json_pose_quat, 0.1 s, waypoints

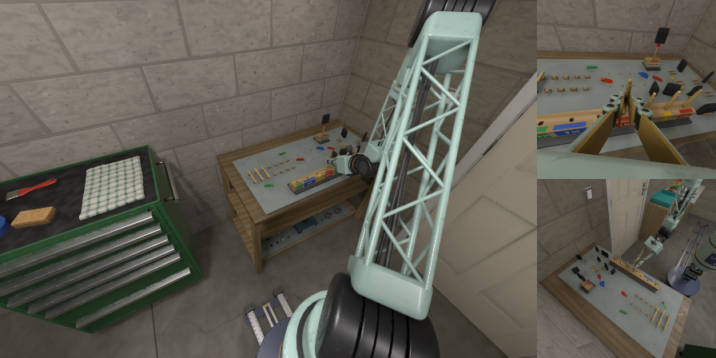R 663 -556 142, 79 -21 -57, -26 -97 0, 9. Base. Camera 52 171 860, 63 -34 -70, -48 -88 0
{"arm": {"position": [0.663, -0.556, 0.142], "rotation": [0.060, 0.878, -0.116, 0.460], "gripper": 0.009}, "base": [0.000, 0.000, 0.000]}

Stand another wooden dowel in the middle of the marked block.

{"arm": {"position": [0.663, -0.555, 0.125], "rotation": [0.061, 0.881, -0.114, 0.456], "gripper": 0.000}}
